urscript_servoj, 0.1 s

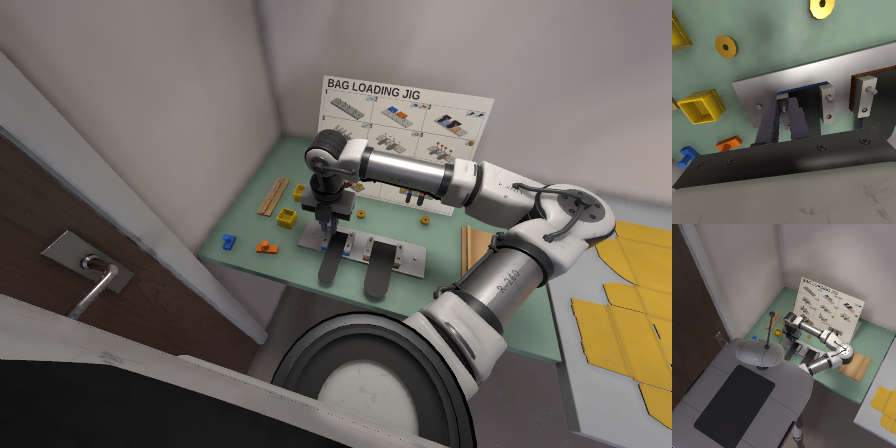R joints 43 93 -88 130 -86 89 -93, 583 136 871, -1 0 -100, -2 -100 0, 15. Torso joints 593. Base. Camera 240 20 1376, 57 16 -81, 27 -96 0
servoj([0.7591, 1.6245, -1.5330, 2.2607, -1.4992, 1.5614, -1.6177])
rq_move(220)
set_torso([0.593])
set_base([0.000, 0.000, 0.0000])

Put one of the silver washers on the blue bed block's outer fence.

servoj([0.7595, 1.6237, -1.5344, 2.2606, -1.5001, 1.5606, -1.6183])
rq_move(191)
